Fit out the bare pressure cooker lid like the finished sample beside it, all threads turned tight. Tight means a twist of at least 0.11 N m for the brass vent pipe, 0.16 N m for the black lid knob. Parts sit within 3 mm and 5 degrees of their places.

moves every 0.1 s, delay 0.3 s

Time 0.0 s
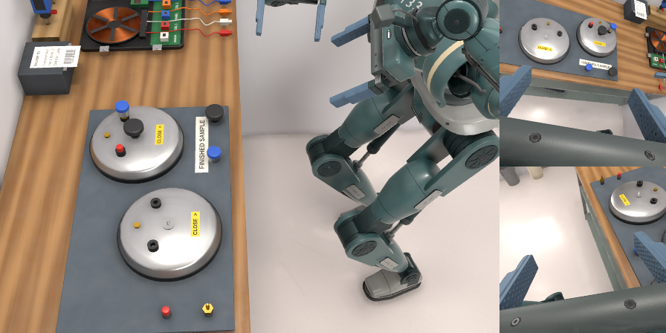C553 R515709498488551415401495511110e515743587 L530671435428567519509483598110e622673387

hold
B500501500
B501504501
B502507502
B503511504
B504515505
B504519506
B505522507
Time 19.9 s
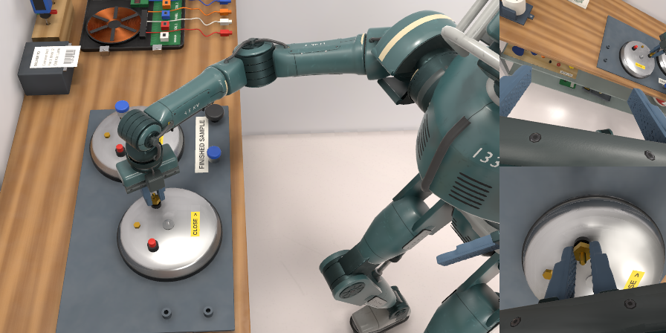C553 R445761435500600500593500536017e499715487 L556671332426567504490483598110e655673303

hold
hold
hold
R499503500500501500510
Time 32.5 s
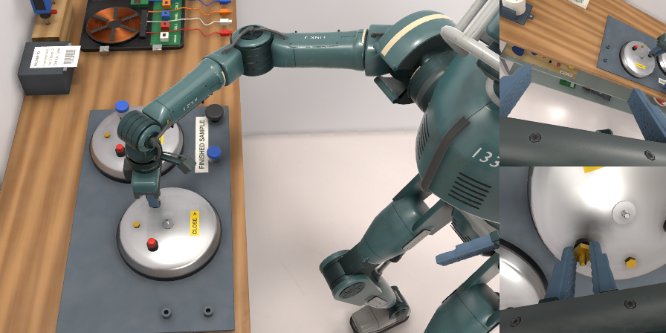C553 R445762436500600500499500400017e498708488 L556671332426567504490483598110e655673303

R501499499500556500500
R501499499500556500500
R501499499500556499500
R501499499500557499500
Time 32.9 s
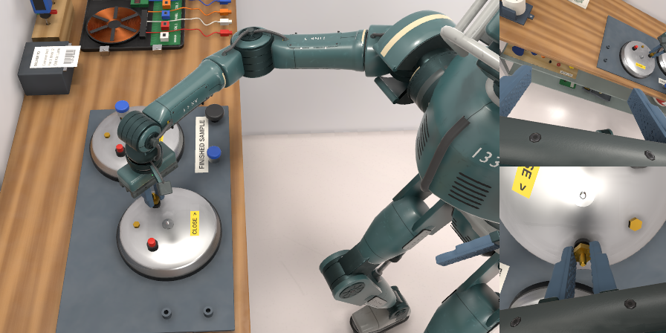C553 R445762436500600500420500440017e498709488 L556671332426567504490483598110e655673303

R501499500501556500500e501507498
R501499500501557500500
R501499500500557499500
R501499499500556500500
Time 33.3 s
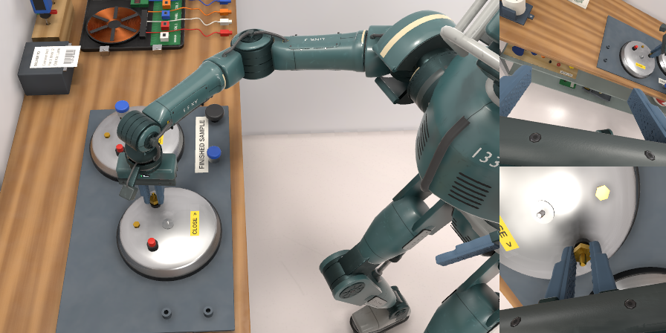C553 R445762436500600500401500516017e499711488 L556671332426567504490483598110e655673303

R501499499500555500500
R501499499500556499500
R501499499500556499500
R501499499500555500500
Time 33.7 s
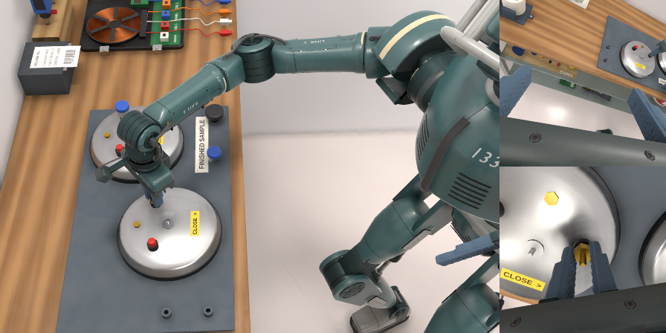C553 R445762436500600500443500582017e499713487 L556671332426567504490483598110e655673303

R501499499500555500500
R501499499500556499500
R501498498500556499500
R501498498501555500500
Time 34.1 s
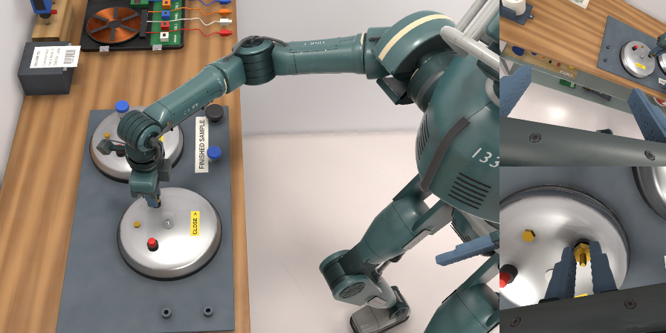C553 R445762436500600500520500598017e499714487 L556671332426567504490483598110e655673303

R501498498500555500500
R500498498500556500500
R500498499500556500500
R500498499500544500500
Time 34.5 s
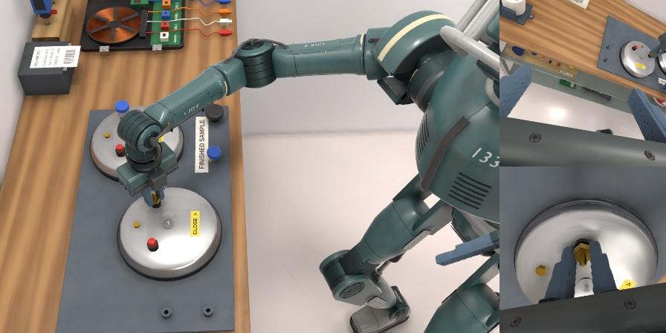C553 R445762436500600500585500553017e499716487 L556671332426567504490483598110e655673303

R500498499500523500500
hold
hold
R500498499500500500510
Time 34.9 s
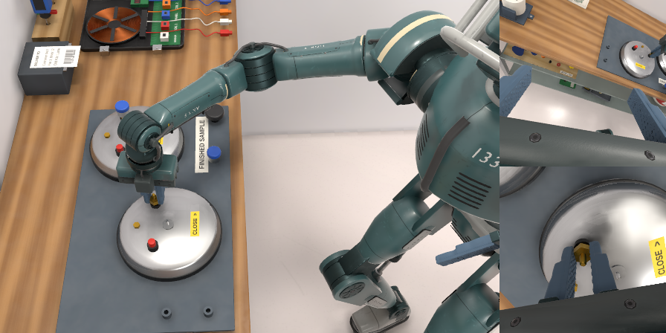C553 R445762436500600500599500488017e500718486 L556671332426567504490483598110e655673303

hold
hold
hold
R500501501500496500500
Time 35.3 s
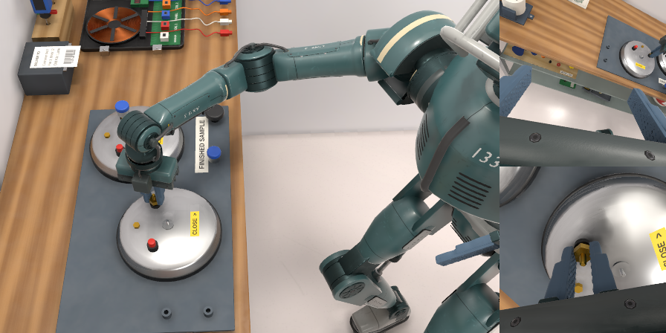C553 R445762436500600500597500476019e500718486 L556671332426567504490483598110e655673303

R501501501500477500500
R501500500500457500500
R500500500500447500500
R499500500500445500500
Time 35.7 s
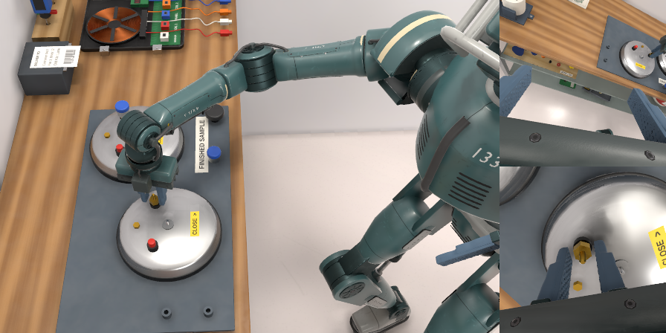C553 R445762435500600500598500478027e500718486 L556671332426567504490483598110e655673303

R500500501499445500500
R500500500499444500500
R500500500500444500500
R500500500500444500500
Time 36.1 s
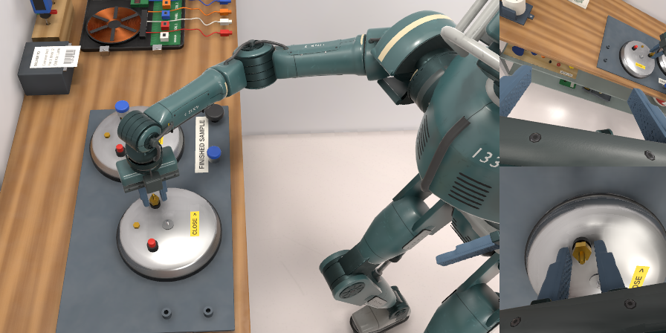C553 R445762435500600500589500545027e499716486 L556671332426567504490483598110e655673303

R500500500500445500500
R500500500499444500500
R500500499499444500500
R500500500499444500500
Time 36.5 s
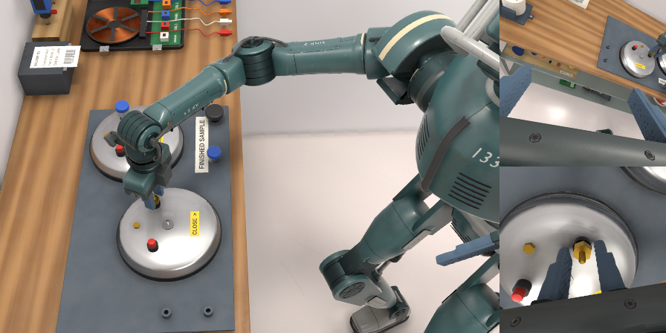C553 R445762435500600500529500596027e499714487 L556671332426567504490483598110e655673303

R501500500500445500500
R500500500500444500500
R500500500499445500500
R500500500499445500500
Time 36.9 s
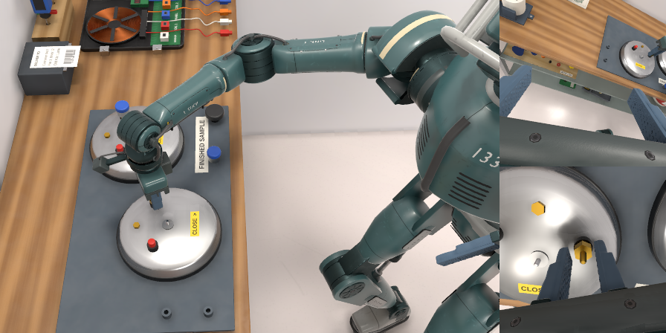C553 R445762435500600500451500587027e499712487 L556671332426567504490483598110e655673303

R500500500499444500500
R500500500500444500500
R500500500500444500500
R500500500499445500500
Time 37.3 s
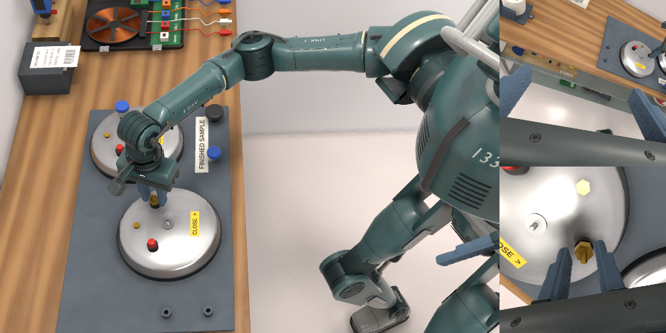C553 R445762435500600500403500526027e499711488 L556671332426567504490483598110e655673303

R500500500499445500500
R500500500499444500500
R500500500500444500500
R500500500500445500500
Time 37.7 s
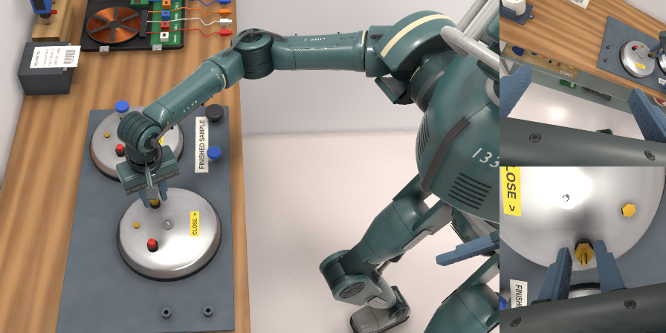C553 R445762435500600500415500448027e498710488 L556671332426567504490483598110e655673303

R500500500499444500500
R500500500499448500500
R500500500500467500500
R500500500500487500500
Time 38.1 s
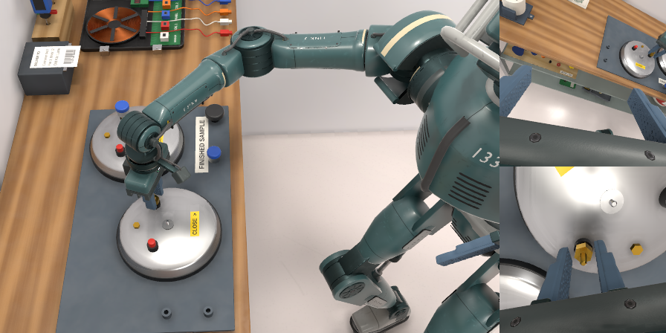C553 R445762436500600500479500402027e498709488 L556671332426567504490483598110e655673303

hold
R500500500500500500480
hold
hold
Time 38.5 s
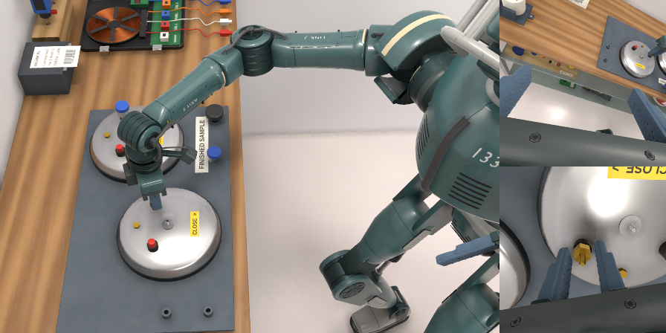C553 R445762435500600500528500404027e498708488 L556671332426567504490483598110e655673303

hold
R501500500500504500500
R500500500500523500500
R500500500500543500500
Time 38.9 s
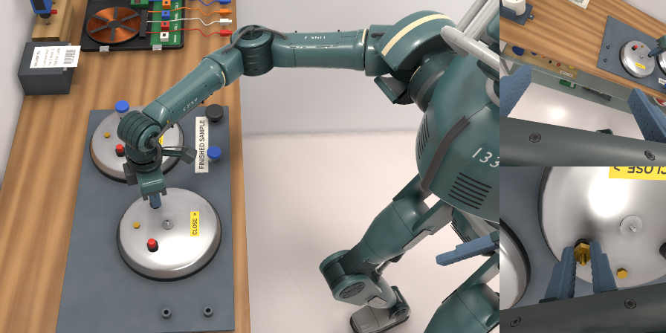C553 R445762436500600500528500404017e498708488 L556671332426567504490483598110e655673303

R500500500501553500500
R500500500501555500500
R500500500501556500500
R500500500500556500500
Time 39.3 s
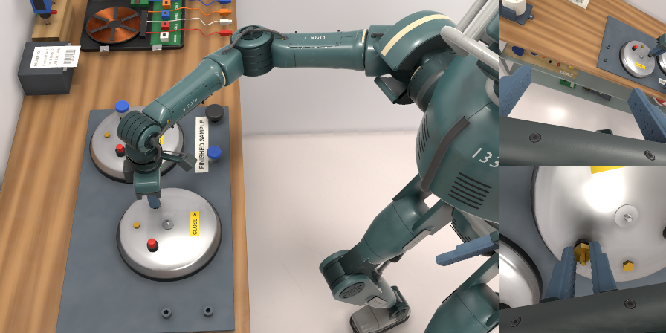C553 R445762436500600500497500400017e498709488 L556671332426567504490483598110e655673303

R500499501501555500500
R501499501501555500500
R501499501501556500500
R501499501500556500500
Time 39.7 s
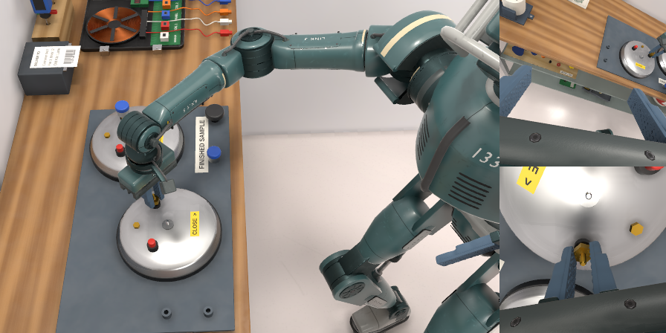C553 R445762435500600500426500433017e498710488 L556671332426567504490483598110e655673303

R500499501500556499500
R501499501501555499500
R501499500501556500500
R501499500501555500500
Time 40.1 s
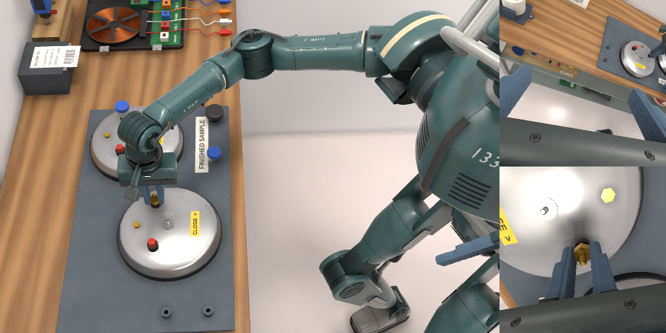C553 R445762435499600500400499507017e499711488 L556671332426567504490483598110e655673303

R501499500500555499500
R501499500500556500500
R501499500501556500500
R501499499501556499500e501506496
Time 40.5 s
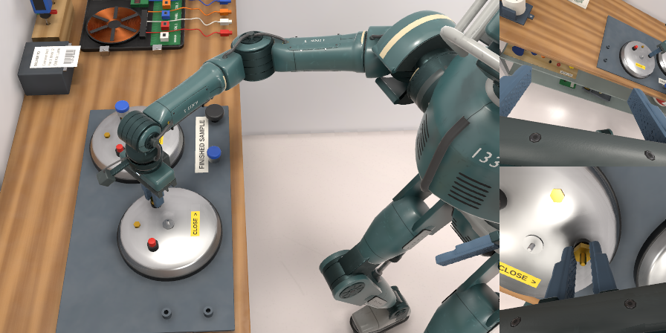C553 R445762436500600500428500569017e499712488 L556671332426567504490483598110e655673303

R501499499500556499500
R501499499500555500500
R500499499500556500500
R500498499500556500500
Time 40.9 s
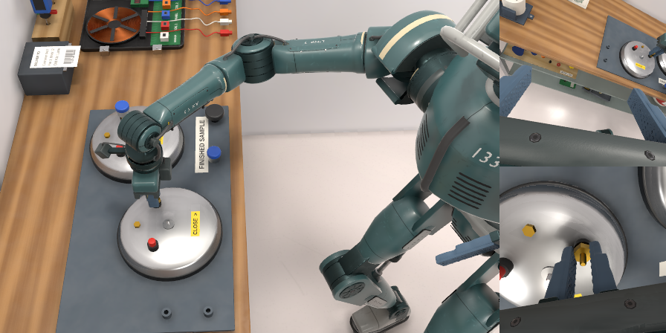C553 R445762436500600500511500599017e499714487 L556671332426567504490483598110e655673303

R500498498500556500500
R500498498500556500500
R500498499500555500500
R500498499500552500500
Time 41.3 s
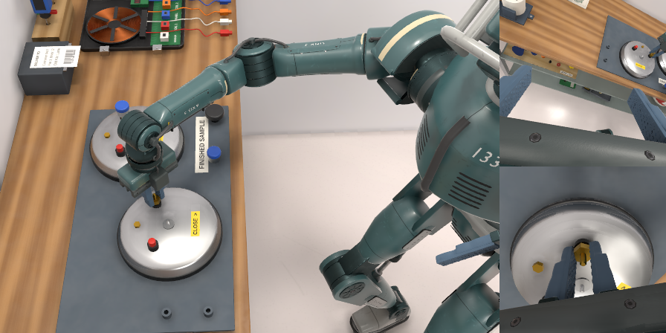C553 R445762436500600500579500561017e499716487 L556671332426567504490483598110e655673303

R500498499500533500500
R500498499500513500500
hold
hold
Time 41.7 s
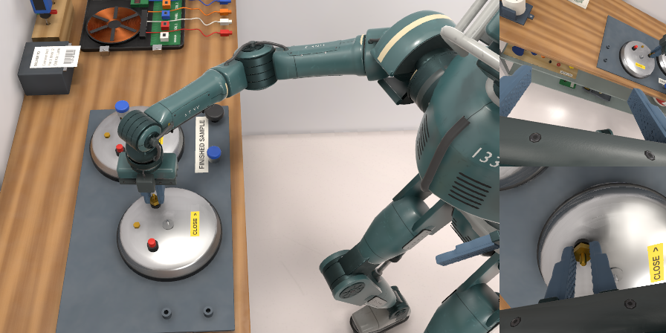C553 R445762436500600500599500487017e500717486 L556671332426567504490483598110e655673303

R500498499500500500510
hold
hold
hold
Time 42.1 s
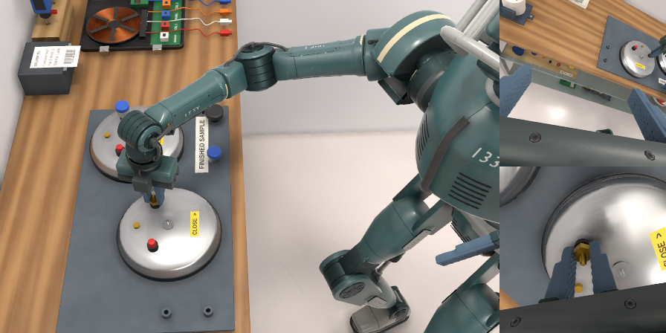C553 R445762436500600500597500476017e500718486 L556671332426567504490483598110e655673303

R500501501500496499500
R501501501500476500500
R501500500500455500500
R500500500500445500500
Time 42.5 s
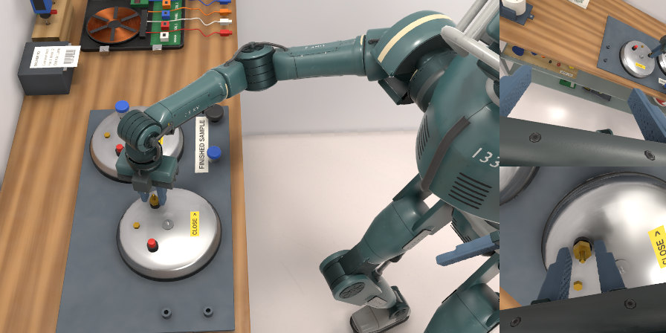C553 R445762435500600500597500476027e500717486 L556671332426567504490483598110e655673303

R500500500500443500500
R500500500499442500500
R500500500499441500500
R500500500500442500500
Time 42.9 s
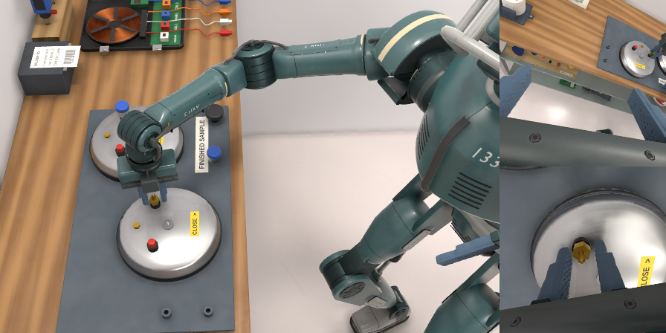C553 R445762435500600500596500528027e499716486 L556671332426567504490483598110e655673303

R500500500500442500500
R500500500499442500500
R500500500499442500500
R500500500499442500500
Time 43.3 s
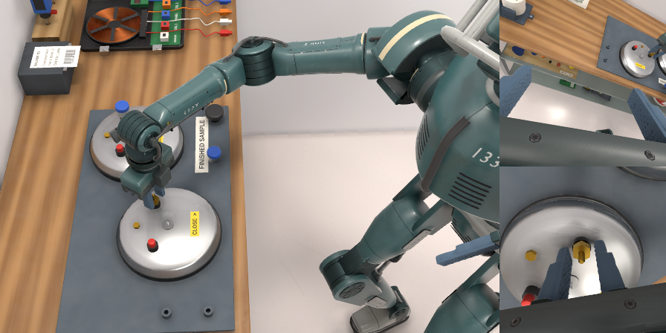C553 R445762435500600500543500590027e499714487 L556671332426567504490483598110e655673303

R500500500499442500500
R500500500499442500500
R500500500500443501500
R500500500500443501500
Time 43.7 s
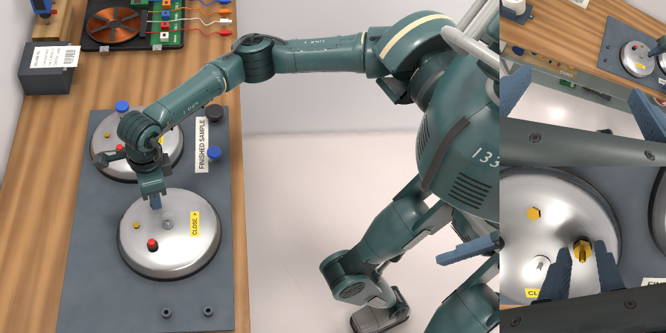C553 R445762435500600500472500596027e499712487 L556671332426567504490483598110e655673303

R500500500499442500500
R500500500499442499500
R500500500500442500500
R500500500500442500500
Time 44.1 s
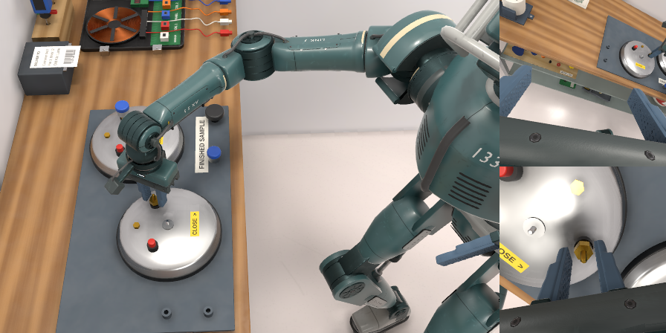C553 R445762435500600500410499543027e499711488 L556671332426567504490483598110e655673303

R500500500499446500500
R500500500499465500500
hold
R500500500500498500500
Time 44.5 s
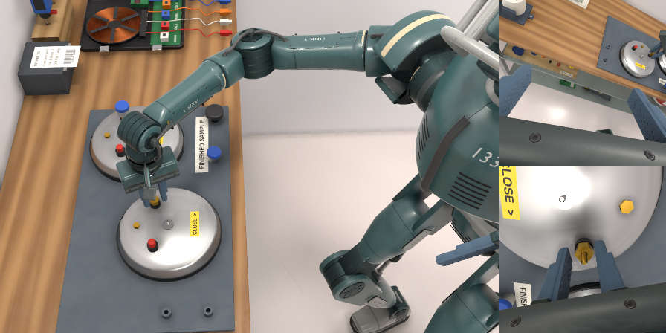C553 R445762435500600500408500462027e498710488 L556671332426567504490483598110e655673303

R500500500500500500480
hold
hold
hold
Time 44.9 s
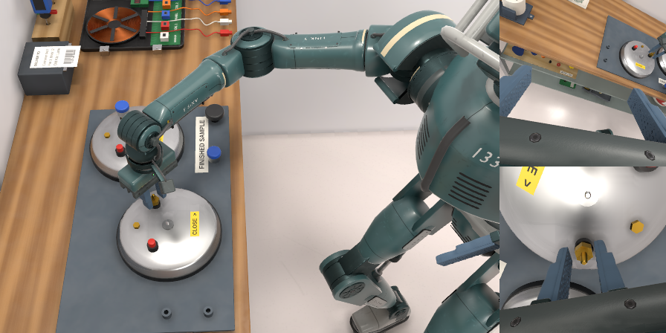C553 R445762435500600500431500428027e498709488 L556671332426567504490483598110e655673303

hold
hold
R501501500501504500500
R501502500501522500500
R500502500501540499500
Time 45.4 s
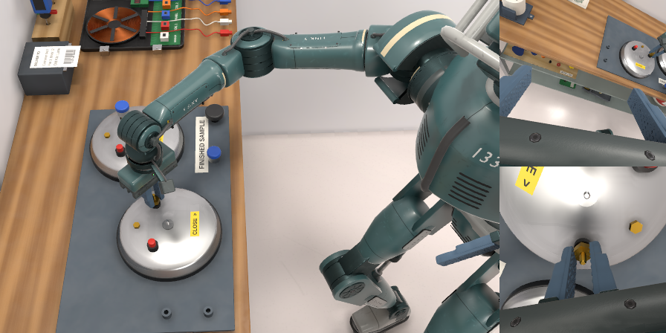C553 R445762435500600500431499428017e498709488 L556671332426567504490483598110e655673303

R501502501500551499500
R501501501500553500500
R501501501501554500500
R501501501501553499500
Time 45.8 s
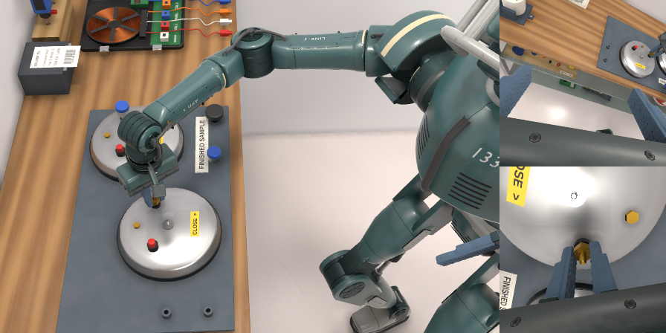C553 R445762435500600500413500450017e498710488 L556671332426567504490483598110e655673303

R501501501501553499500
R501501501501553499500
R501501501501554499500
R502501501501554499500
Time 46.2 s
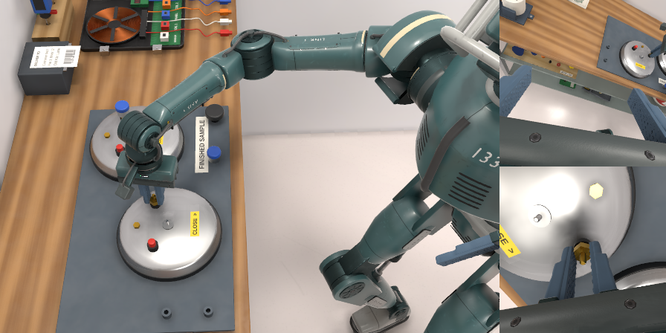C553 R445762435499600500403500524017e499711488 L556671332426567504490483598110e655673303

R502501501501553499500
R502501501501553499500
R502501500501553499500
R502501500500554499500e501508498
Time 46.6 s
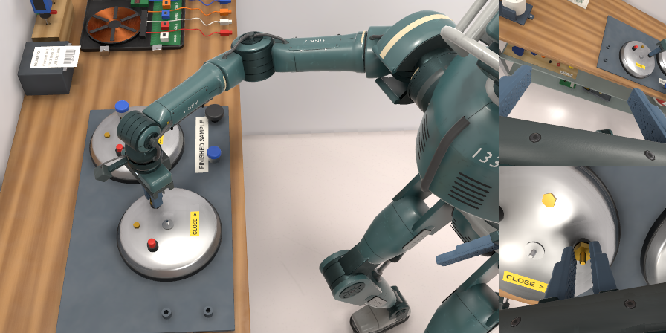C553 R444762435499600500439500579017e499712488 L556671332426567504490483598110e655673303

R502501500500554499500
R502501500501553499500
R501500500501553499500
R501500500500553499500
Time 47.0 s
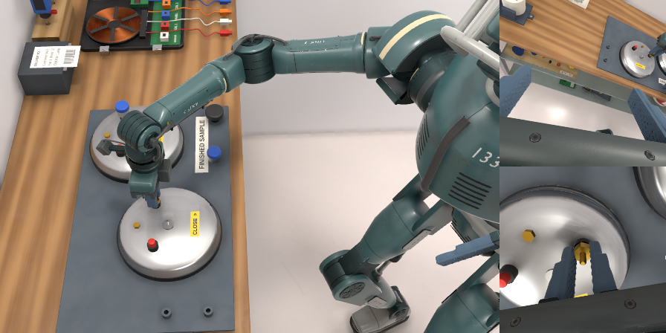C553 R444762436499600500520500598017e499714487 L556671332426567504490483598110e655673303

R501500499500553499500
R501500499500552499500
R501500499500547500500
R500500499500540500500
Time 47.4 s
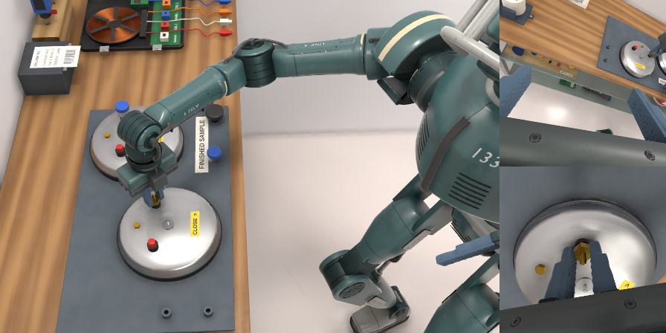C553 R445762436500600500583500556017e499716487 L556671332426567504490483598110e655673303

R500500499500532499500
R500500499500523499500
R500500499500513500500
R500500500
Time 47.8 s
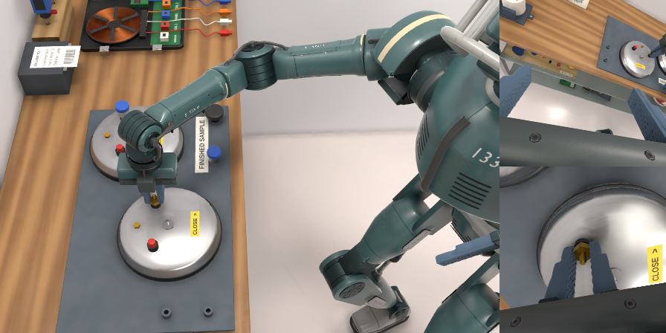C553 R445762436500600500600500493017e500717486 L556671332426567504490483598110e655673303

hold
hold
hold
hold
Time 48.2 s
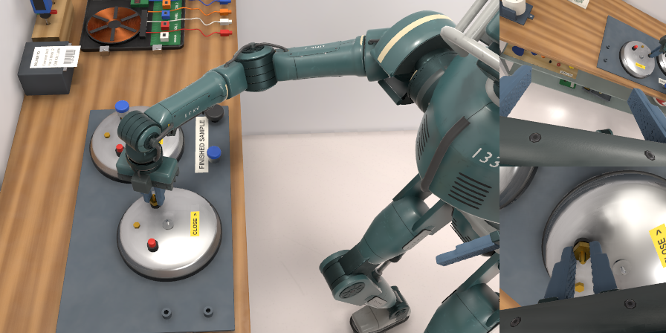C553 R445762435500600500596500472018e500718486 L556671332426567504490483598110e655673303

R500502500
hold
hold
hold
R500502501500501500513
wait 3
R500495500
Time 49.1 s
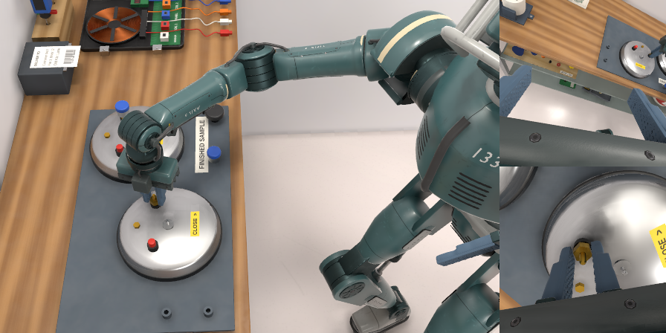C553 R445762436500600500596500472025e500718486 L556671332426567504490483598110e655673303

R500486500
R502479506500497500500
R507477518500491500500
R512481531500480500534
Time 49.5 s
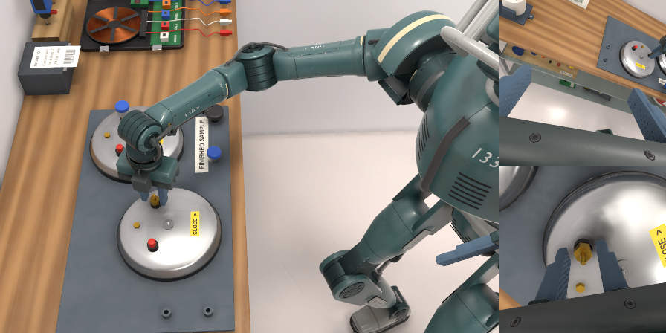C553 R445761436500600500596500471031e500718486 L556671332426567504490483598110e655673303

R516489541500466500500
R518497544500456500500
R518499545500450499500
R518500545500447499500
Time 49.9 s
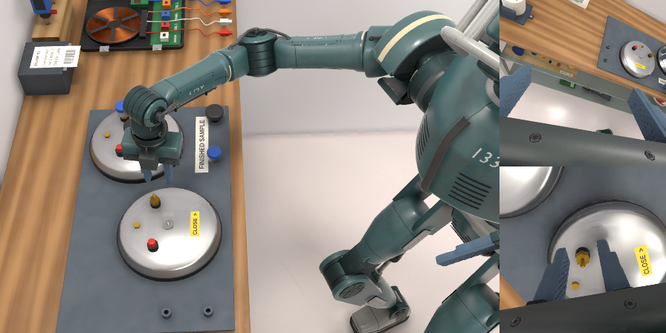C553 R448753442500600500599500485033e501715494 L556671332426567504490483598110e655673303

R518500546500447500500
R519500546500447500500
R519500545500447500500
R519500545500446499500
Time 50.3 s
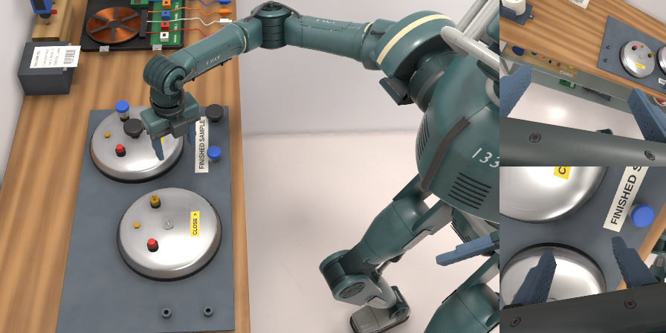C553 R456753464500600500580500560065e508713512 L556671332426567504490483598110e655673303

R518500545500446499500
R517504543500448500500
R518509543500450500500
R516515538500457499500
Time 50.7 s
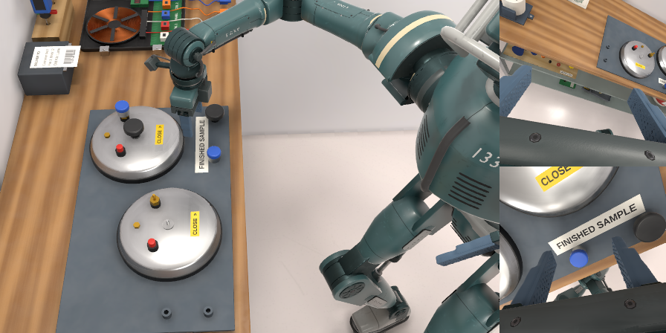C553 R465753483500600500516500599065e520707529 L556671332426567504490483598110e655673303

R512519528500470499500
R507517517500483500500
R503509507500492500500
hold
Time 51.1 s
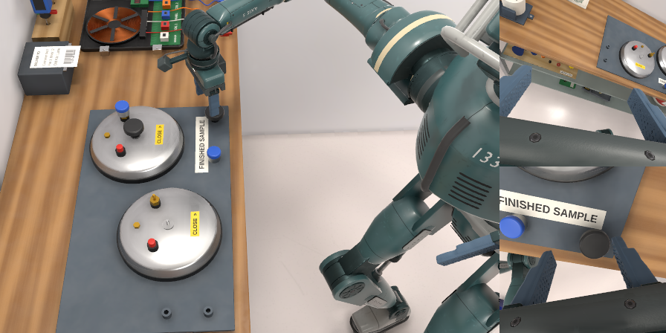C553 R472757500500600500452500588065e533699540 L556671332426567504490483598110e655673303

R500500500
hold
R501506501
R503518502
R503525503
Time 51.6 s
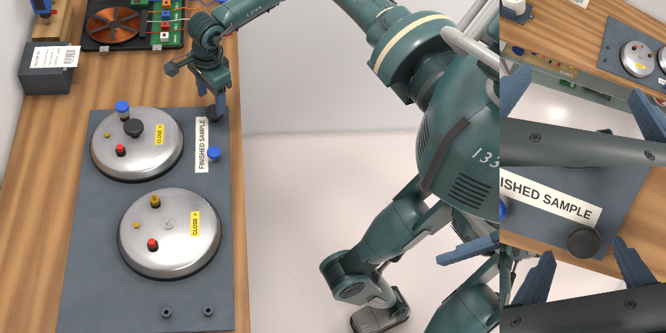C553 R473761503500600500443500582065e536697541 L556671332426567504490483598110e655673303

R502523502
R501516500
hold
hold
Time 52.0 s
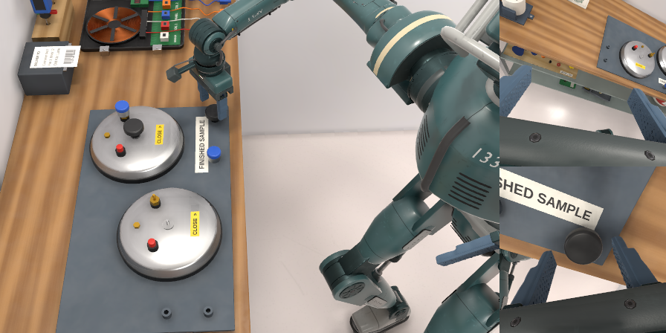C553 R474767504500600500443500582065e537698542 L556671332426567504490483598110e655673303

R500500500
hold
R500500500500500500469
hold
hold
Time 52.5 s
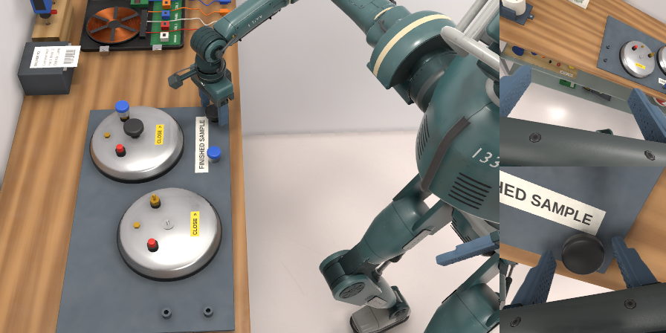C553 R474771504500600500443500582065e536698541 L556671332426567504490483598110e655673303

hold
hold
hold
R500493500
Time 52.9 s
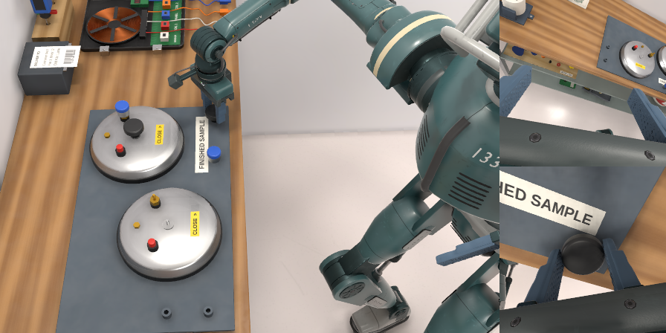C553 R474771504500600500443500582045e536698541 L556671332426567504490483598110e655673303

R500482500500498500500
R498470494500491500500
R495464485500479500500
R492467473500467500500
